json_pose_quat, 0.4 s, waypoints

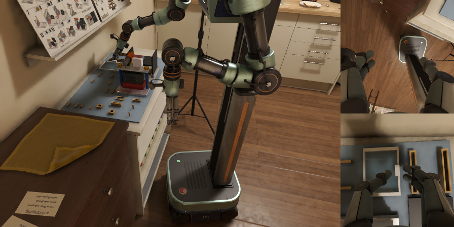R 545 -530 65, 47 -14 -87, -27 -96 0, 23, tips 0 -21 145, 12 20 147, -12 20 147. L 252 252 222, 0 0 -100, 0 -100 0, 100, tips 0 60 146, 12 -58 147, -12 -58 147. Base. Camera 330 958 789, -8 -77 -63, -100 9 2
{"right": {"position": [0.545, -0.530, 0.065], "rotation": [0.036, 0.958, -0.134, 0.249], "gripper": 0.023, "thumb": [0.000, -0.021, 0.145], "index": [0.012, 0.020, 0.147], "middle": [-0.012, 0.020, 0.147]}, "left": {"position": [0.252, 0.252, 0.222], "rotation": [0.001, -1.000, 0.000, 0.001], "gripper": 0.100, "thumb": [0.000, 0.060, 0.146], "index": [0.012, -0.058, 0.147], "middle": [-0.012, -0.058, 0.147]}, "base": [0.000, 0.000, 0.000]}

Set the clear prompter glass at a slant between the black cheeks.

{"right": {"position": [0.553, -0.531, 0.040], "rotation": [0.037, 0.959, -0.132, 0.250], "gripper": 0.014, "thumb": [0.000, -0.017, 0.145], "index": [0.012, 0.015, 0.147], "middle": [-0.012, 0.015, 0.147]}, "left": {"position": [0.253, 0.252, 0.222], "thumb": [0.000, 0.059, 0.145]}, "base": [0.000, 0.000, -0.001]}
